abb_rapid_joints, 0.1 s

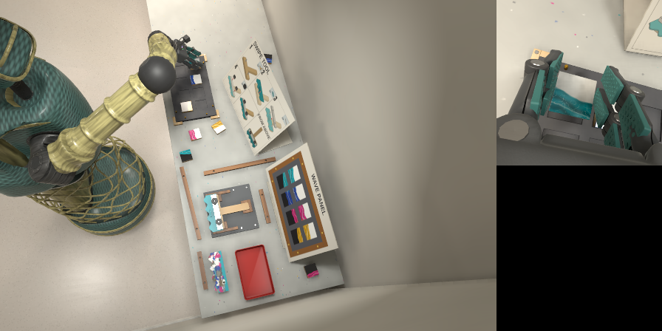R joints 124 -10 56 106 -107 -61 -57, 666 262 78, 66 -1 -76, -2 -100 -1, 49. Torso joints 598. Base. Camera 552 -790 1601, 14 30 -94, 97 -24 7
MoveAbsJ [124.2,-9.8,55.8,106.2,-107.1,-61.1,-56.6], vmax, fine, tool0;
g_MoveTo 48.8;
Set_torso [597.6];
Set_base [0.0,0.0,0.0];

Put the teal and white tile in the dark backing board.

MoveAbsJ [123.3,-10.5,55.3,106.8,-108.3,-61.3,-54.9], vmax, fine, tool0;
g_MoveTo 40.0;
Set_torso [599.2];
